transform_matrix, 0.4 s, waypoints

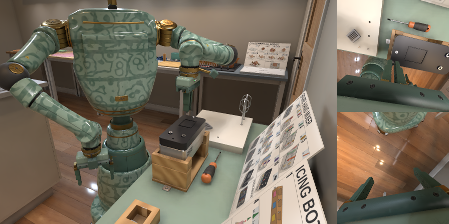R 387 -140 717, 0 0 -100, 0 100 0, 110. L 429 215 995, -2 -1 -100, 72 -70 -1, 8. Base. Camera 1118 -67 1283, -88 27 -38, 29 96 0
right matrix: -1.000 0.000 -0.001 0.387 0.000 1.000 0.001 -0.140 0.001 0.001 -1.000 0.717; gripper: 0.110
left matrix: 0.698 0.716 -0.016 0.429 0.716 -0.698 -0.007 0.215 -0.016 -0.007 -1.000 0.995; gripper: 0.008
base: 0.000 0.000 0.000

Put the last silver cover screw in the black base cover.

left matrix: 0.269 0.963 -0.002 0.544 0.963 -0.269 -0.005 0.137 -0.005 -0.001 -1.000 1.009; gripper: 0.006
